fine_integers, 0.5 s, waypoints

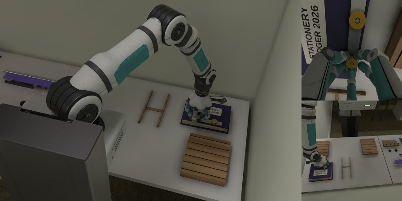R 563 -308 55, 0 0 -100, -68 74 0, 25, tips 0 -20 146, 19 -6 147, 12 17 146, -12 16 147, -19 -6 147. Base. Camera -487 -351 1135, 70 18 -69, 27 -96 2
56251,-30755,5511,-11378,29230,32,2506,0,-2034,14636,1928,-629,14713,1231,1704,14632,-1230,1607,14693,-1867,-604,14708,0,0,0

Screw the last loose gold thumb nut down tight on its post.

56207,-30753,5504,-10376,29645,66,701,0,-1306,14389,821,-246,14243,625,911,14275,-562,761,14248,-753,-197,14246,2,-13,-2
